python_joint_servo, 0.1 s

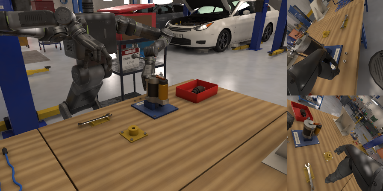R joints 126 73 -114 126 -91 58 -156, 402 -245 1082, 0 0 -100, 86 50 0, 92, tips 15 -7 124, 24 100 125, 6 100 125, -10 40 66, -22 39 59. L joints 60 58 -86 128 52 -47 19, 337 117 865, 0 0 -100, -54 84 0, 1, tips 15 -35 124, 16 -58 126, 7 -45 63, -10 -42 56, -22 -41 51. Torso joints 322. Base. Camera 1147 -740 1312, -64 66 -39, 72 69 -2
right.servo_j([2.205, 1.280, -1.989, 2.195, -1.586, 1.012, -2.716])
right.gripper.move(0.092)
right.move_thumb(0.015, -0.007, 0.124)
right.move_index(0.024, 0.100, 0.125)
right.move_middle(0.006, 0.100, 0.125)
right.move_ring(-0.010, 0.040, 0.066)
right.move_little(-0.022, 0.039, 0.059)
left.servo_j([1.051, 1.016, -1.494, 2.239, 0.912, -0.822, 0.333])
left.gripper.move(0.001)
left.move_thumb(0.015, -0.035, 0.124)
left.move_index(0.016, -0.058, 0.126)
left.move_middle(0.007, -0.045, 0.063)
left.move_ring(-0.010, -0.042, 0.056)
left.move_little(-0.022, -0.041, 0.051)
torso.move(0.322)
base.move(0.000, 0.000, 0.000)

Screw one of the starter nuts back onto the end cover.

right.move_ring(-0.010, 0.040, 0.065)
right.move_little(-0.021, 0.039, 0.060)
left.servo_j([1.045, 0.999, -1.423, 2.366, 0.717, -1.050, 0.758])
left.gripper.move(0.000)
left.move_thumb(0.016, -0.048, 0.120)
left.move_index(0.018, -0.044, 0.120)
left.move_ring(-0.011, -0.044, 0.055)
left.move_little(-0.021, -0.041, 0.051)
